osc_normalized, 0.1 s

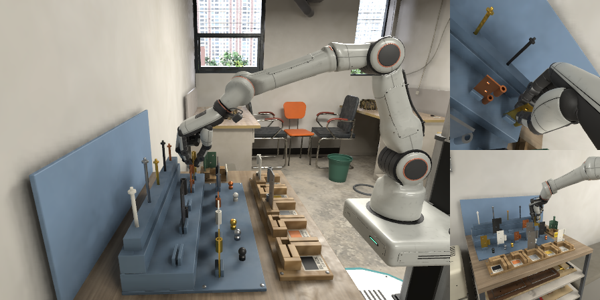R 751 -52 63, 9 -18 -98, 100 1 9, 0, tips 21 57 176, 33 75 178, 9 76 177, -14 57 89, -30 56 80. Base. Camera 675 801 359, -3 -96 -29, -100 4 0

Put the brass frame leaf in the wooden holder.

[-0.005, -0.001, 0.075, 0.000, 0.000, 0.000, 1.00, 0.000, 0.000, 0.000, 0.000, 0.000, 0.000, 0.000, 0.000, 0.000, 0.000, 0.007, -0.007, -0.004, 0.005, -0.008, 0.000, 0.000, 0.000]
